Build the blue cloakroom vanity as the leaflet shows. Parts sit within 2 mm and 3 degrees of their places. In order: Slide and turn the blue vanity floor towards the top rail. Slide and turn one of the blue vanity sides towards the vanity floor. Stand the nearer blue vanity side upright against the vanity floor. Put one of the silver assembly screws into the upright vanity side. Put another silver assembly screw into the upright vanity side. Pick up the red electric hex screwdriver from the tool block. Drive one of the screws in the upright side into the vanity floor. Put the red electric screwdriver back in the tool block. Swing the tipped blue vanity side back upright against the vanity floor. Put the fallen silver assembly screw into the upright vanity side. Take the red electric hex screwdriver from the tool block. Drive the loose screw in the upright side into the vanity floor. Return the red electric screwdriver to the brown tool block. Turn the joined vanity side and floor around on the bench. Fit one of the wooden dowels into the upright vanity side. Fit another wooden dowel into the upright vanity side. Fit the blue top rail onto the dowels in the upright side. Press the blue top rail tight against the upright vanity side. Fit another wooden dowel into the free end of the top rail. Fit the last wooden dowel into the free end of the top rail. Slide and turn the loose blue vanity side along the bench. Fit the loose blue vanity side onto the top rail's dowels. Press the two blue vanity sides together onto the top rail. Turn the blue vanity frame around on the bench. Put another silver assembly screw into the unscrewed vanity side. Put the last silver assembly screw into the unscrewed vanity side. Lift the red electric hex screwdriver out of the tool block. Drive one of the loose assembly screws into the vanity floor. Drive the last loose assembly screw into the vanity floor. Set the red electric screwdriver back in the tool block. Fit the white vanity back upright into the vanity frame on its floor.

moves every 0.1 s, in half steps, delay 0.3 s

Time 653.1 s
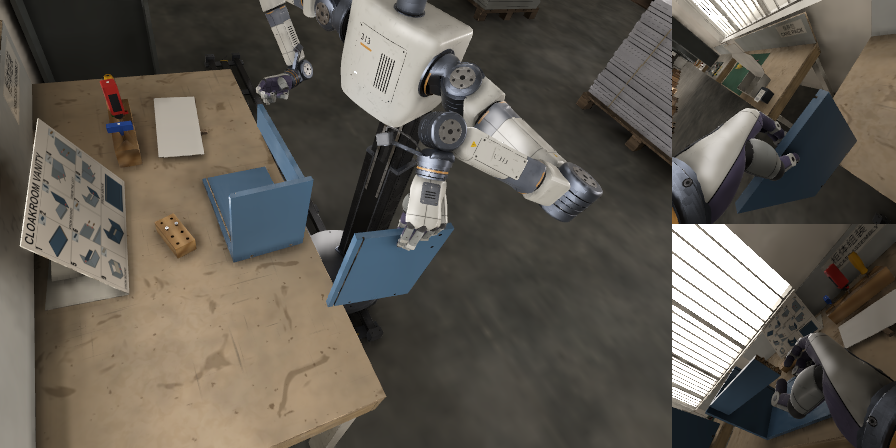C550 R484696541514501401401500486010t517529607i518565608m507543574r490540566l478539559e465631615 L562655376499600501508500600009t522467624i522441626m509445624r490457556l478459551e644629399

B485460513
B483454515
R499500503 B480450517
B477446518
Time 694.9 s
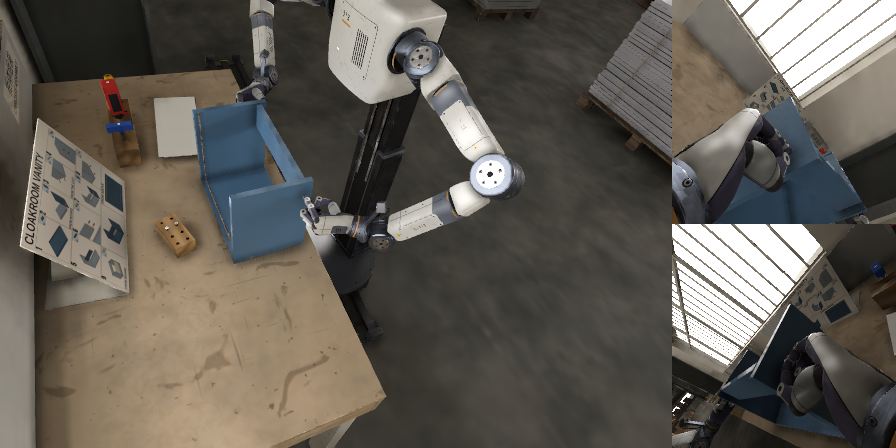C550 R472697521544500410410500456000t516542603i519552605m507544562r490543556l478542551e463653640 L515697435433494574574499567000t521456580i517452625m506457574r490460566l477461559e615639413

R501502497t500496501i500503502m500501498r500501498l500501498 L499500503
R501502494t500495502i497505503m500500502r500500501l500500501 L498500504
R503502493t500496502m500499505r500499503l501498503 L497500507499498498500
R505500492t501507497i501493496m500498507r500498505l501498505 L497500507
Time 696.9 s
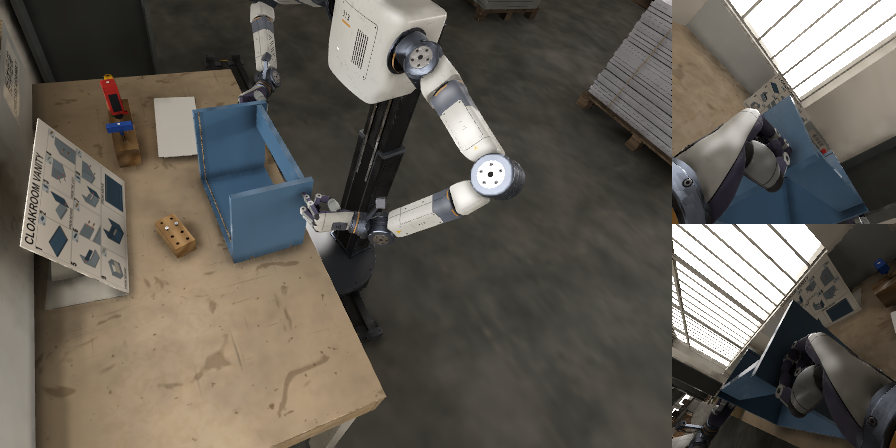C550 R473697518543500410410500457000t517540603i520552604m507544566r490542558l478541553e464656639 L514697437431495572572499569000t521456580i517451625m506457574r490460566l477461559e616639413

R517500482t505525482m500500497 Li500502499
Ri506477484m500500498r499501498 Li501504499
Rt506525481l500500499
Ri506477483m500501499 Li501505499
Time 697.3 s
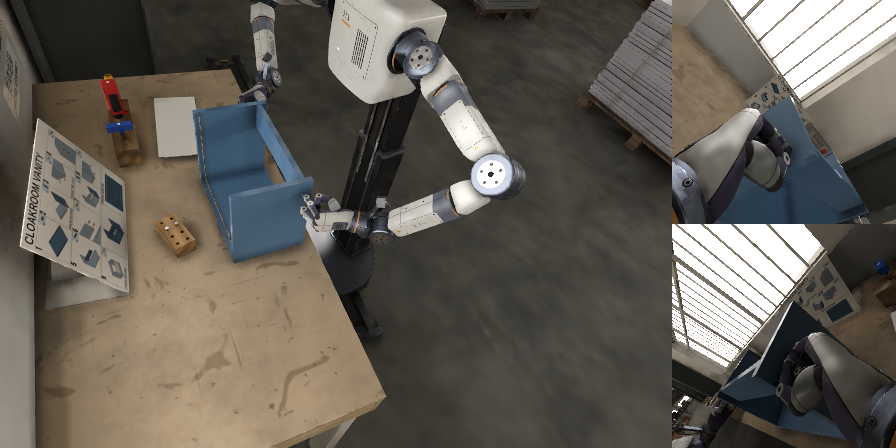C550 R474697518542500409409500458000t517542603i520552604m507545565r490543558l478541552e464656639 L514696437431495572572499569000t521456580i517450625m506457574r490460566l477461559e616639413

Rr500500499 L490500525
Rt505523484i505478486m500501498r500501498l500501498 L488500526
R518500479t504519488i504482489m500501497r500501498 L488500526i500504499
Rt503515491i503485492r500501498l500501498 L489500528
R518500477t502511494i502489495m500501498r500501498l500501498 L489500531
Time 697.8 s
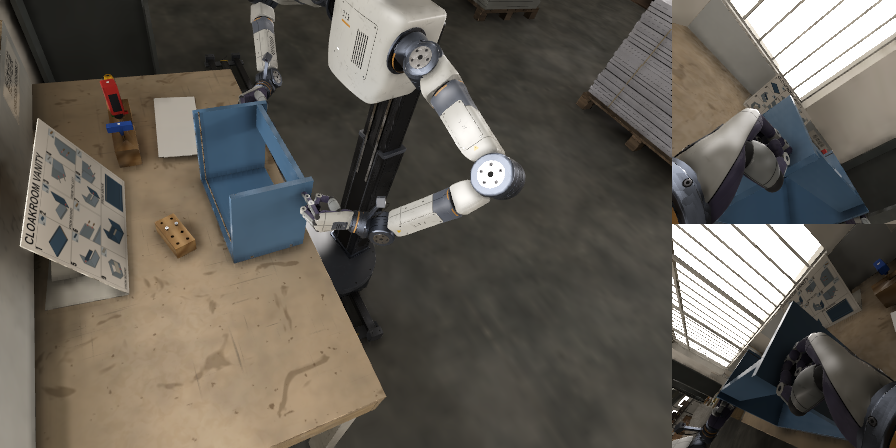C550 R474697518542500409409500458000t517542603i520552604m507546562r490543556l478542551e464656639 L514697437431495572572499569000t521456580i517451625m506457574r490460566l477461559e616640413

Rt502507497i502493498m500501498r500501498 Li501505498
R518500477t501503500i500498501m500501498r500501498l500501499 L485500533i501506498
Rt502509496i500492497m500499501r500501500l501499501 Li501507497
R518494477t503519489i500485492m500499503r500500503l501498503
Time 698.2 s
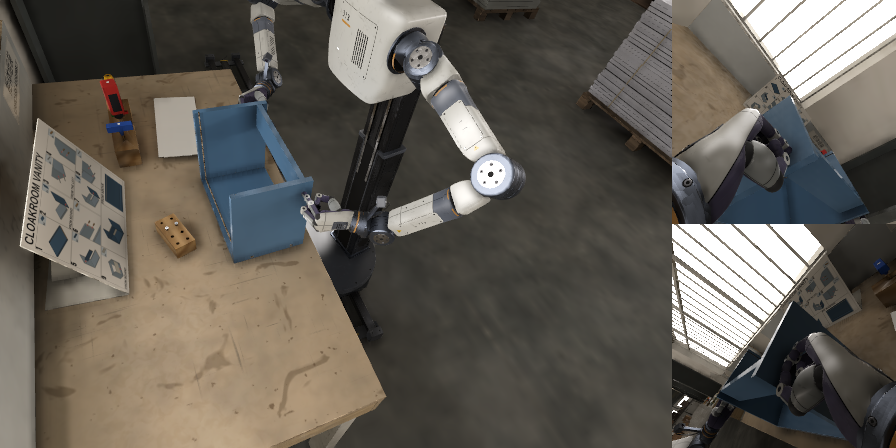C550 R474698518542501409409500458000t518541603i521551604m507547559r490544553l477543548e464657638 L514696437430495572572499570000t521456580i517450625m506457574r490460566l477461559e616639413

Rt506525482i504478484m500499504r500499503 Li501507497
Li502511496
Rt506526483 Li502512495
L484500531
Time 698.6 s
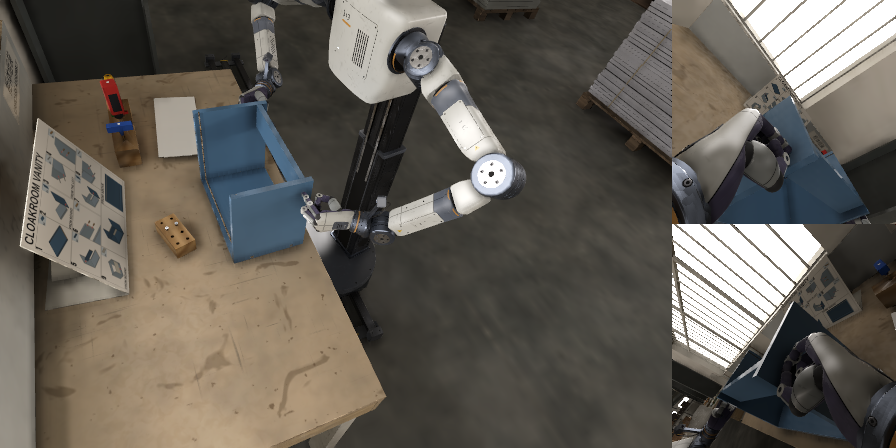C550 R474697518542500409409499458000t516541602i520552604m507545562r490543556l478542550e464657638 L515696437430495571571499570000t521456580i517449625m506457574r490460566l477461559e616639413

R516502480t507526482i505476483 L488500529i501508497
R514502484500496500500 L491500523i502510496
R511502488500498500500t506524482i505477483m500500499r499501499l500501500 L497500514
R506500494t506521485i505480486m500501497r499501498l500501498 L500500504i501509497
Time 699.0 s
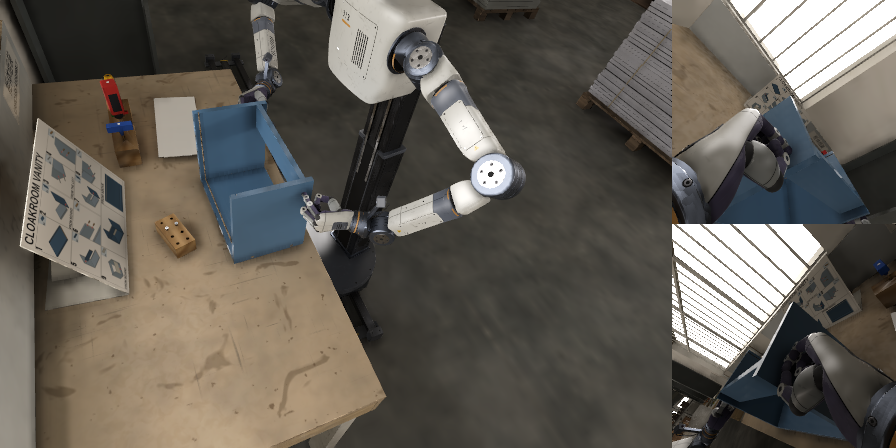C550 R474697518542500409409499458000t516542603i520552604m507545563r490543556l478542551e464657639 L514697437430495571572499570000t521456580i517452625m506457574r490460566l477461559e616639413

R499500506t505517488i504483489 L508498497i501509497
R493500519503500501500t504513491i503487492m500501497r500501498l500501498 L514498491i501507497
R484500531504500502500t503509494i502491495m500501498r500501498 L521500484i500501500
R479502534509498506500t503504497i502496498m500501498r500501498l500501499 L522498486496500500500i500499500
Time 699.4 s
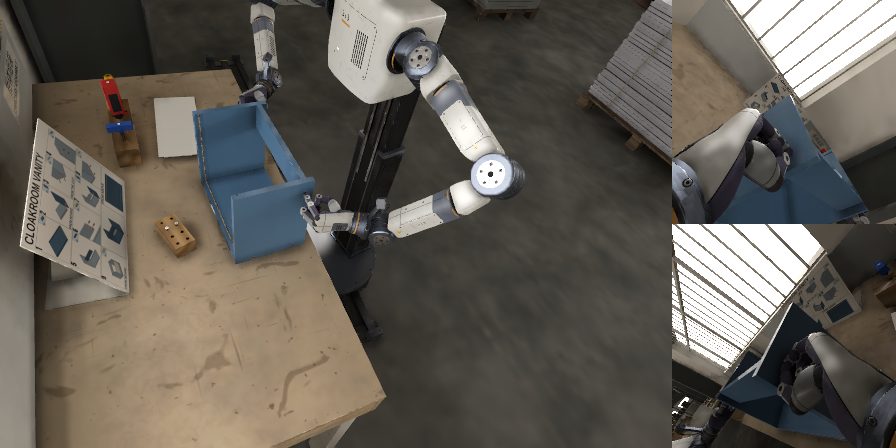C550 R474697518543500410410499457000t516542605i519552606m507546560r489544555l477543549e464656639 L515697437432495573573499568000t521456580i518458623m506457574r490460566l477461559e616639413

R479506523515494512500t502500499i501500500l500501499 L522496491490498499500i500498501
R484508508522492517500t502498500i500502501m500499502r500500501l501499502 L524490497481496500500
R486510497527490521500t501498500m500498505r500499504l502498504 L527486504473492498500
R487510494531490523500m500498507r500498505l502497505 L527484509466490498500i499498501
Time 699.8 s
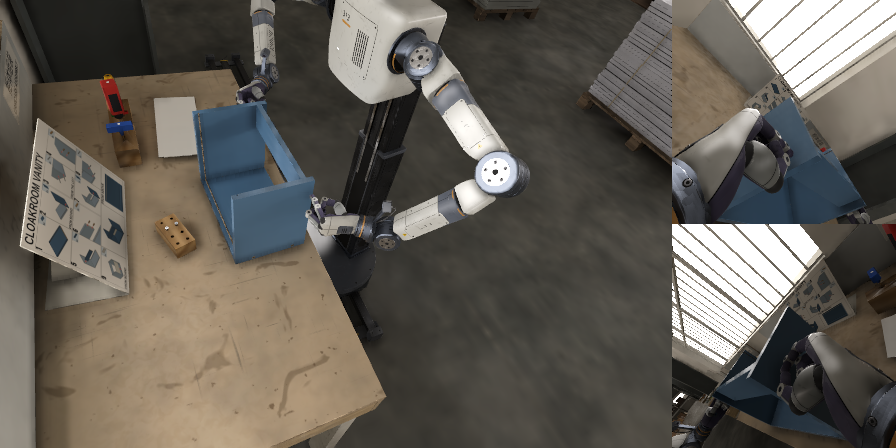C550 R470697524544507410410498456000t517541605i521551606m507546559r490544553l477544548e464650642 L519696434432497573573501568000t521457581i518457623m506457574r490460566l477461559e618637414

R485510495531490523500t501509495i501493495m500499506r500498505l501498504 L526484514463490497500i499498501
R486510497531488523500t503520486i504483486 L524486516461490499500
R482510497531486523500t505524481i505479481m500500499r500501499l500501500 L521490518461490499500i500498501
R481510496527486521500t504519486i503482486m500500497r500501497l500501498 L516494521462490500500
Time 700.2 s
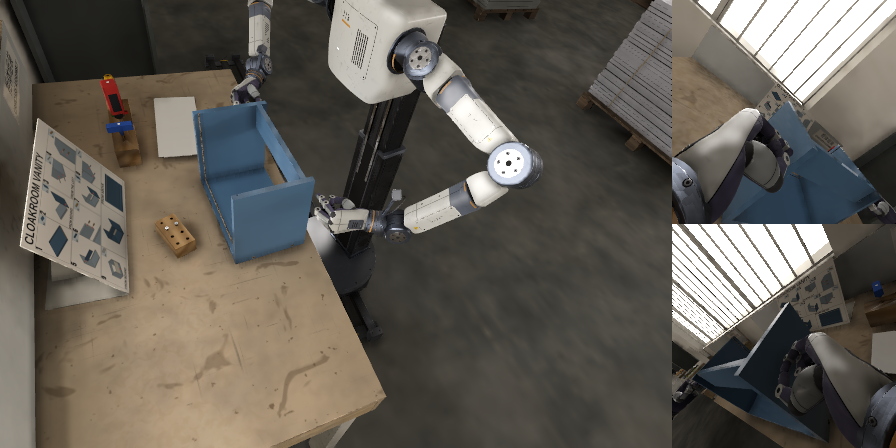C550 R468700523547531417414495449000t518541604i521552606m507544565r490542558l479541553e463645644 L524694435428513568569515571000t521456580i518454624m506457574r490460566l477461559e624630416

R481508496523486518500t504515489i504486489 L511496521465492501500
R481506496521486518500t503511492i503490492m500500497r500501498l500501498 L507500519469494500500
R482504497518486517500t502506495i502494495m500500497r500501498l500501498 L505502518471494499500
R482502497517488515500t502501498i502498498r500501498 L500504519476494499500
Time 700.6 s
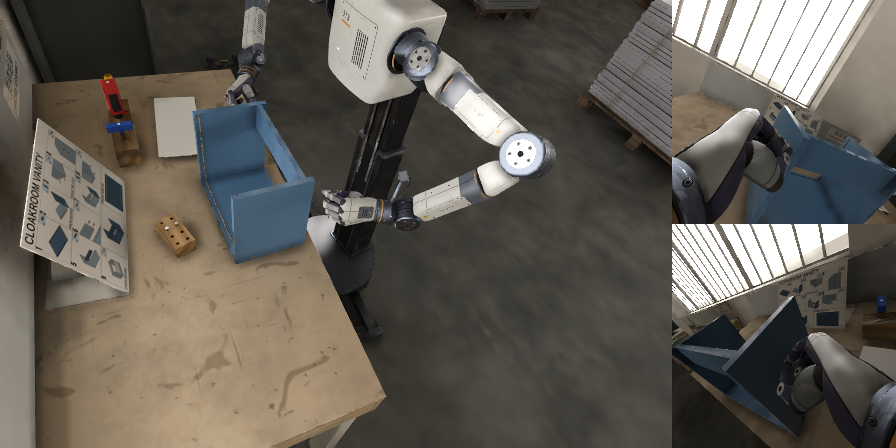C550 R464703523548553430420494440000t516542604i519552606m507544564r490542557l478541552e462642644 L528693439423529557564534569000t521456580i518453624m506457574r490460566l477461559e628626418

R483502499513488513500t500496501i499503502m500501497r500501498l500501498 L498504520477494501500
R480500498513488513500i497504502m500501501r499500500l500500501 L495504522478496502500
R473498498514482515500m499500504r500499502l501499503 L492508529472494501500
R463492497513478518500t502510494i502490493m499499506r500498504l501498504 L489510535469492500500
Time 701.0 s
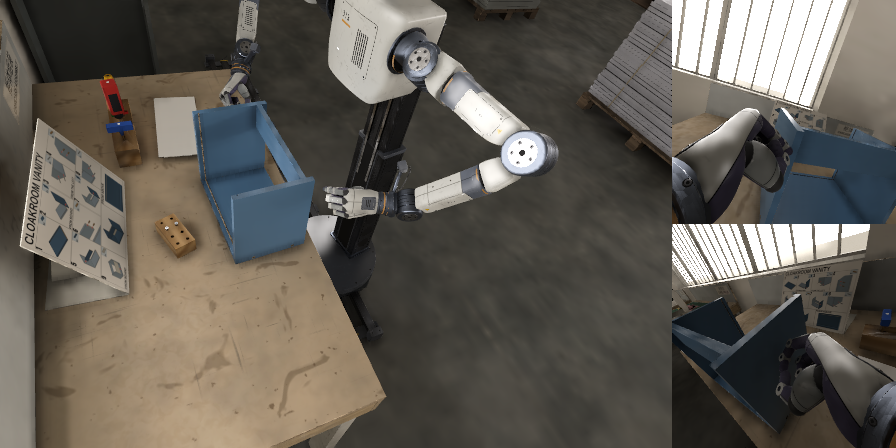C550 R461704523548565441426493433000t517541603i522552606m507545560r490544555l478543549e456636640 L528694442421539547561546564000t521456580i518453624m506457574r490460566l477461559e628625418

R454486503511472517500t504521485i504480484m500499504 L482512542465490501500
R453480504508468516500t505525480i507478480m500500501r500500501l501500500 L474510552462490500500
R452472507505466516500t504520485i505482486m500500497r500501497l500501498 L468508558461490501500
R456466509504464514500t503516488i504485489r500501497e498494497 L464506563461488501500e454568487
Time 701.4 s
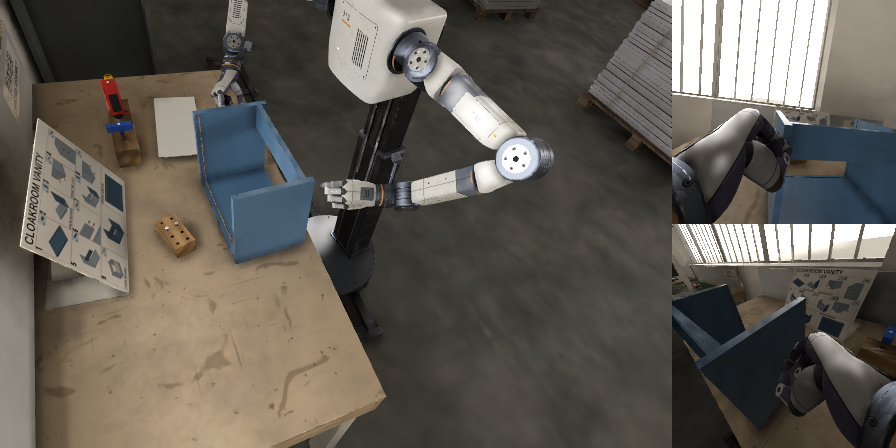C550 R454703524548575454438492422000t517541603i519552605m506544565r490542558l478541553e451626634 L526696448418547534558559557000t521456580i518453624m506457574r490460566l477461559e625630417

R460460511503464512500t502512491i503489492m500500497l500501498e501502502 L462504567461488499500e443576489
R466458514503462512500t501507495i502493495m500501497r500501498l500501498e502500499 L458500572461486499500
R472454515505462511500t501503498i502497498r500501498e496494493 L454498574460486497500
R476452518505462511500t500498500i501502501m500501497r500501498l500501498e493490493 L454494574460486497500
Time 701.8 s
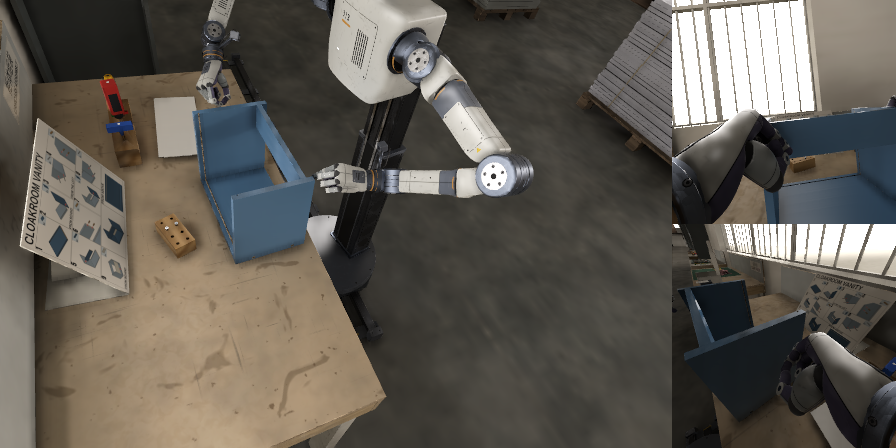C550 R445697526550581468460489409000t517542603i519552606m506544562r490543556l478542551e450624633 L519697460416553514553573543000t521456580i518453624m506457574r490460566l477461559e617643414

R480452520505462508500t500496501i501504502m500501500r499501500l501500500 L454490574460486497500
R482450521507462507500m500500504r500499503l501499503 L454486577462484496500
R485450521507462507500t501506497i501494496m500499506r500498505l501498504 L458488569467486497500
R486450523507462507500t503518488i503482487m500499505l501498504 L468490554475490497500
